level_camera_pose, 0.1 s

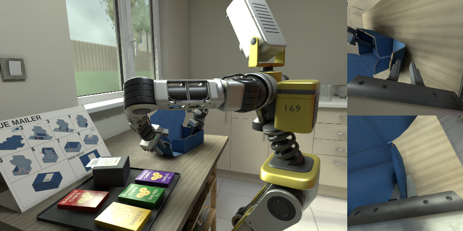R 93 376 1213, -33 91 24, 59 0 80, 10. L -65 340 908, 37 75 55, -44 66 -61, 25. Base. Camera 403, -1 20 98, 100 3 0
R523594553467591524559500580010 L484585477537575555456566439025 B500500500

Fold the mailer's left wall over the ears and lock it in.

R523597554465590526560500580009 L487580483539574555457567439035
